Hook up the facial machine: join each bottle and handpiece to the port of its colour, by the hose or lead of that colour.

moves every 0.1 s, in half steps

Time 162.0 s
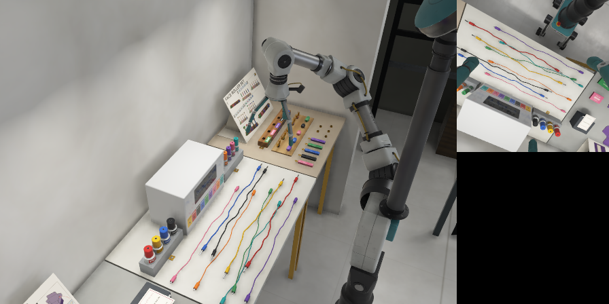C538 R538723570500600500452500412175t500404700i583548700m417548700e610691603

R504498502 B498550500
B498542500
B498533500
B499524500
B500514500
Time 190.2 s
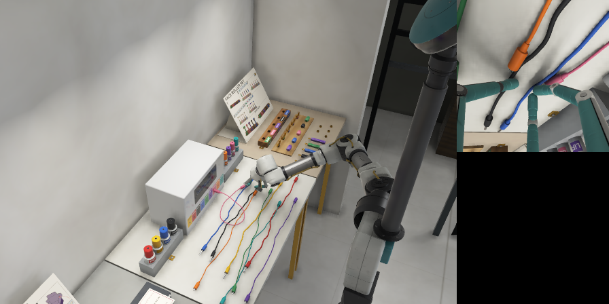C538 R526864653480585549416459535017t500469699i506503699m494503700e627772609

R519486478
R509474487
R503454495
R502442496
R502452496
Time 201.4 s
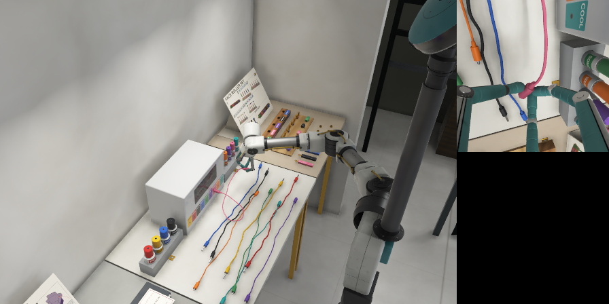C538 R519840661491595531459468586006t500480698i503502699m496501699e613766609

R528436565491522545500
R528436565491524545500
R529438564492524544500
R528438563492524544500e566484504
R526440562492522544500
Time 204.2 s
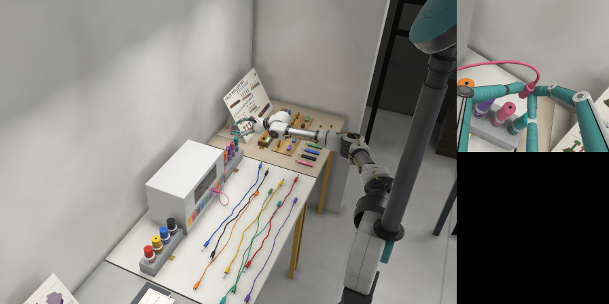C538 R505815703423548542544492589006t500480698i503502699m496501699e629771610

hold
hold
hold
hold
R500516496499500497500
R499536497498500495500
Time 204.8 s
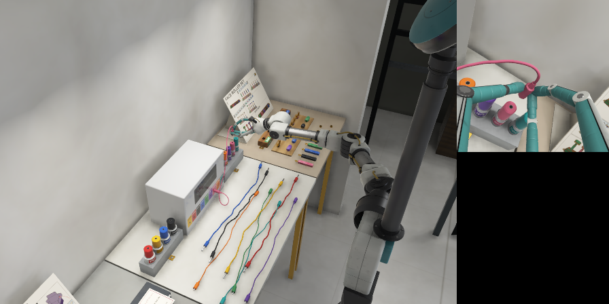C538 R505816702424548542544492589006t500480698i503502699m496501699e629771609

R499550497
R500548496
R501536494
R504524493
R502516492
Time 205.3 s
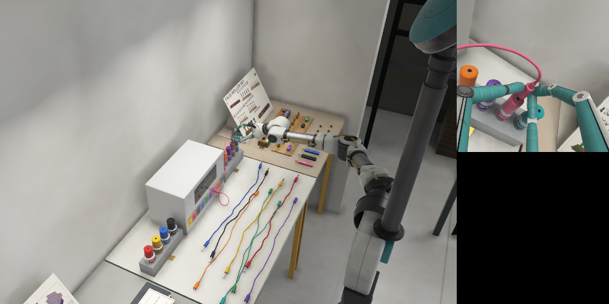C538 R505825703425550542544491589006t500480698i503502699m496501700e627774609

R501514494500504500500
R501510494500514500500
R499510488500524500500
R499512486500526500500t500522493i469483483m531483483e498532492
R498516487500520500500t500525492i466481480m535481480e495526493
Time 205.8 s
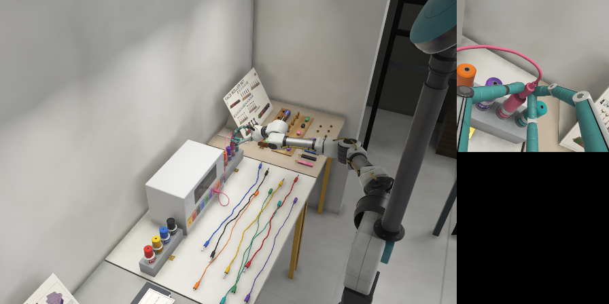C538 R505827703429550549552492585006t500480698i504502699m497501699e627778608

R499518493500508500500t500527490i463479477m537479477
R501520498501492498500
R506520506499482497500
R509520509499474497500
R509520512499472497500
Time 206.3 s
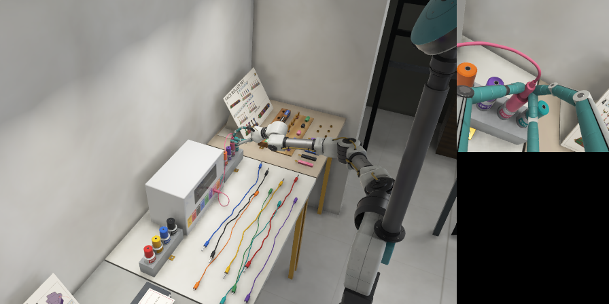C538 R505828703427550546549492587005t500480697i505501700m499501699e625775608

R506518510502470496500
R502518505502470496500
R498520499499474497500
R500522496
R502520496500500496500
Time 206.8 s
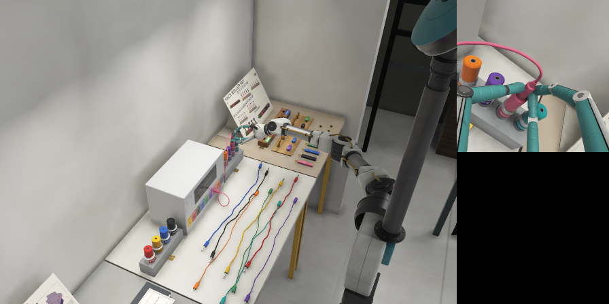C538 R504828704419549533533492594005t500480697i505501700m499501699e618774608

R505520496500516496500e520504502
R504514493502526496500e537498504
R501508485501522498500
R499500486
R498496487500506500500i461479476
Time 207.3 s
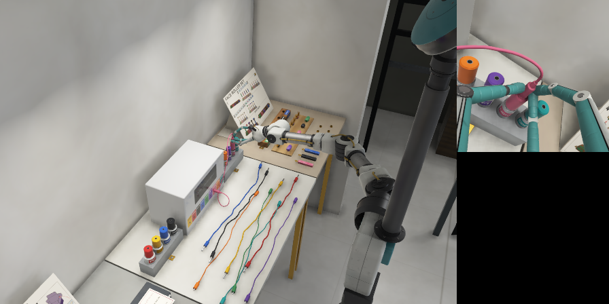C538 R505829703424550542543491590005t500481697i505502700m498501699e623773609

hold
R502496492
Rm536479477
hold
hold
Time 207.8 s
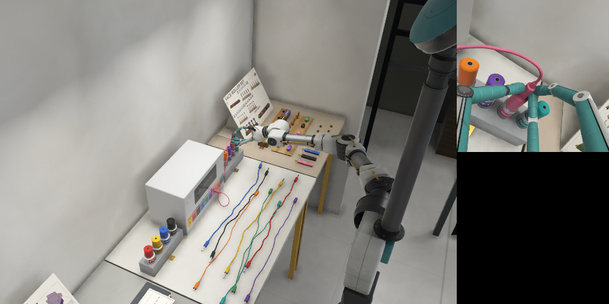C538 R505829703424550542544492589005t500481697i505502700m498501699e625772609

Rt500490500i500500499m498501499
Rt500489500i501501500m496502500
Rt500489500m497502500
Rt500491501
Rt500497501
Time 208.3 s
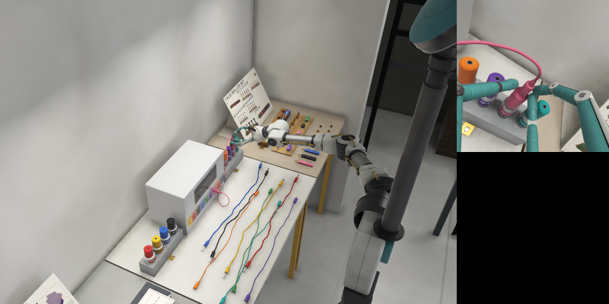C538 R505829703425550542544491589018t500468697i506503700m494503699e625773609

Rt500500502
hold
Rt500500501
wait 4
R500494491
hold
hold
hold
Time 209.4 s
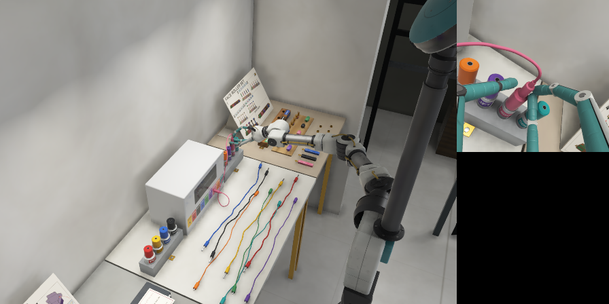C538 R505829703425550542544491589018t500467699i506503700m494503699e625772609

R524488481
R547480468
R575470454502500496500
R590464446507496492500
R587464445522488471500
